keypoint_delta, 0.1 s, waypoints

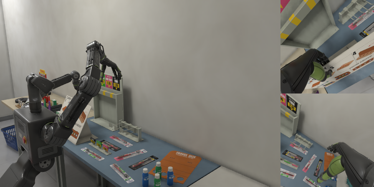R -191 333 1611, 0 100 0, 78 0 63, 96, tips 15 -12 123, 21 106 124, 4 106 125, -13 107 122, -28 104 102. L -502 616 2044, -38 88 -30, -68 -48 -55, 21, tips 15 -29 123, 21 -65 125, 4 -66 125, -12 -67 122, -27 -69 109. Base. Camera 863, 0 26 97, 100 1 0

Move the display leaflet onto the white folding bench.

R500500500501501499501501499 L496508496511508509490494492t500491498i500504499m500502499r500500500l500500500
